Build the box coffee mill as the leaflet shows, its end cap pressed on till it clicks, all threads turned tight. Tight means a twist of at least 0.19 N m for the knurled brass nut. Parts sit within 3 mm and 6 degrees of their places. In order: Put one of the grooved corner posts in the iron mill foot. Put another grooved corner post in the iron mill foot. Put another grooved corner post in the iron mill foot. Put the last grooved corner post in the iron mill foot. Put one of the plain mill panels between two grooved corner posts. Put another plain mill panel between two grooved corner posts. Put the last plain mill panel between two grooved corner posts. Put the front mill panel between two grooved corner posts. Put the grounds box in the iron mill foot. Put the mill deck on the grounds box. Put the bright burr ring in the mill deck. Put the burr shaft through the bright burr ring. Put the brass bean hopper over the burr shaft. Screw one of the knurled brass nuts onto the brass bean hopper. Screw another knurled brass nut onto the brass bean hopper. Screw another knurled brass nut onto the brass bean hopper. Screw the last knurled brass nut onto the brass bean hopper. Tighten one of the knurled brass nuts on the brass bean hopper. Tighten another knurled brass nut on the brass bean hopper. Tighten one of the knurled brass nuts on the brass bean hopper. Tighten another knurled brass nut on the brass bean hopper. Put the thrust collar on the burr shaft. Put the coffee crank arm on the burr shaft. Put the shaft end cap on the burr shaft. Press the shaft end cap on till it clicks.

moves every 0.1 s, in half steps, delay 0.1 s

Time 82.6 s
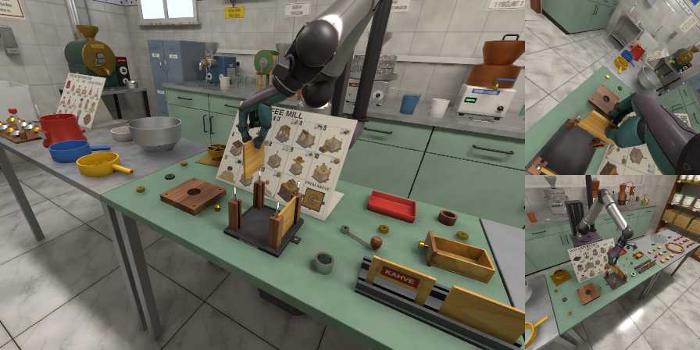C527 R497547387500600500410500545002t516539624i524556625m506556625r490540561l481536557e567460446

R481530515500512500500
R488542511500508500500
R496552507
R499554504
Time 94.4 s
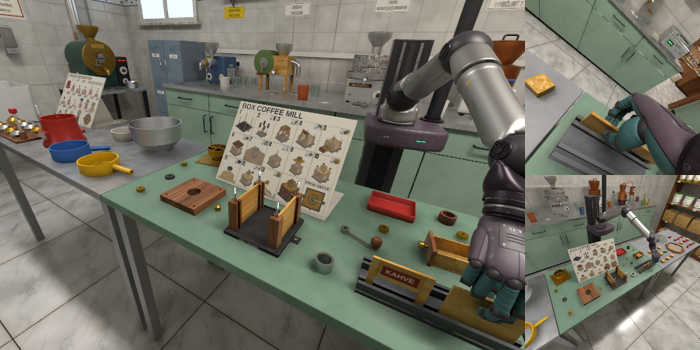C527 R595585314500600500451500413010t515534624i524559625m507558626r490540566l479539559e624495418

Rt500503499i499498500m500498499
Rt501512496i499494498m499493497r500501498l500501498
Rt500502499i500499499m500498499r500501500l500501500
Rt500505499i500497499m500496499r500500499l500500499
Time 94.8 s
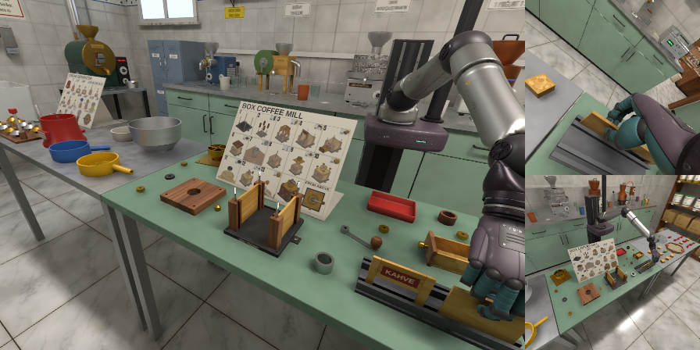C527 R595585314500600500451500413003t516538623i524556625m506556625r490541565l479540558e624495418

Rt501511496i499494498m500494497r500500497l500500498
Rt501516494i498492497m499491496
Rt501515495i498493498m499492497l501501497
Rt501513496i499494498m499493497r500500497l501501498
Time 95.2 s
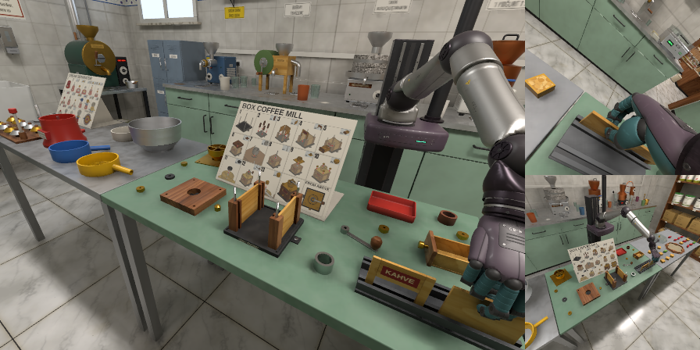C527 R595585314500600500451500413001t515539624i523555625m506555625r490541562l479540555e624495418

Rt501512496l503497501
Rl502497501
hold
Rl501499501
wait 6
R499484504
R499472504
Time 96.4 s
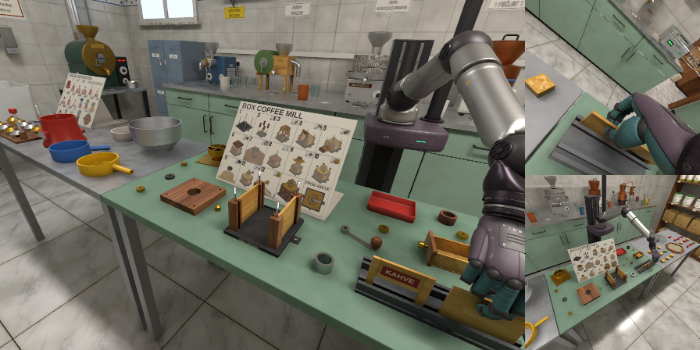C527 R595584314500600500451500413001t515538624i524555625m506555625r491540560l481537557e624495418

R499460504
R499460504
R500460506
R501462511
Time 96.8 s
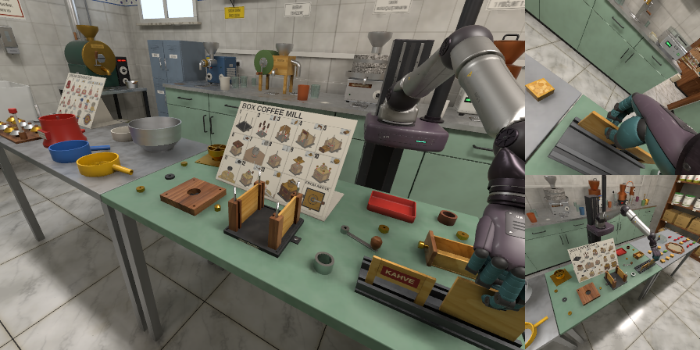C527 R595578314500600500451500413001t515538624i524555625m506555625r491540560l481537557e624491420

R502464520
R500464532
R492462552
R479456571
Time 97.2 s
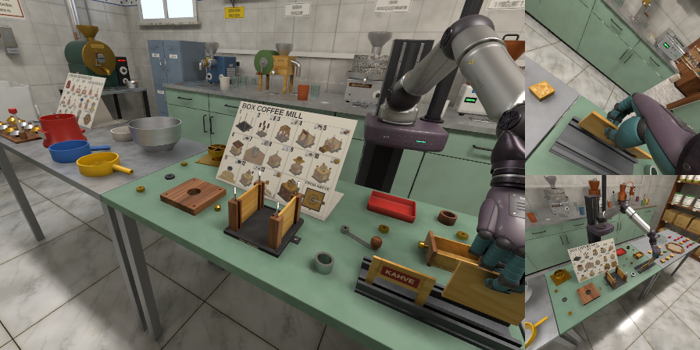C527 R595572319500600500451500413001t515538624i524555625m506555625r491540560l481537557e625484424

R451454589500502500500
R425456598
R401462599
R389466592
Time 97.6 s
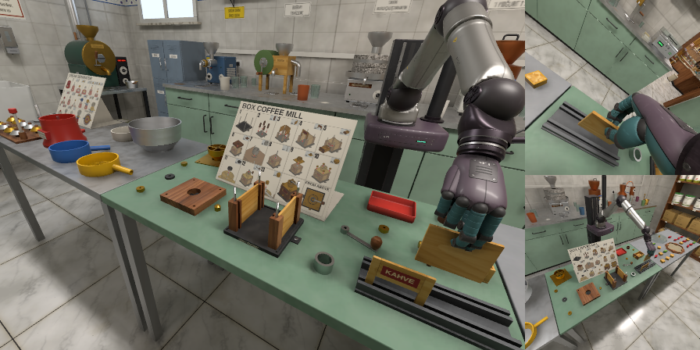C527 R584564335500600500451500413001t515538624i524555625m506555625r491540560l481537557e620471435

R382468586
R379470583
R379470583
R380470581
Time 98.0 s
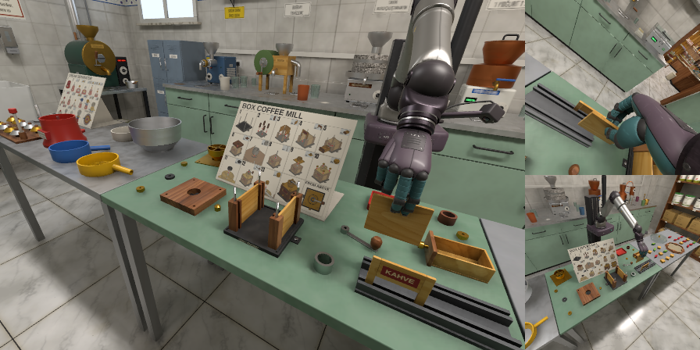C527 R563559349500600500451500413001t515538624i524555625m506555625r491540560l481537557e607466446

R381470584500502500500
R382470586
R385470589e434496569
R389468591
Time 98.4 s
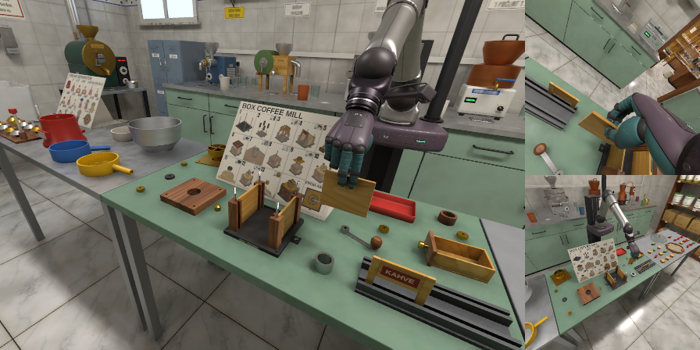C527 R543554364500600500450500413001t515538624i524555625m506555625r491540560l481537557e596464457

R396470591
R407472586
R428480574
R448484557
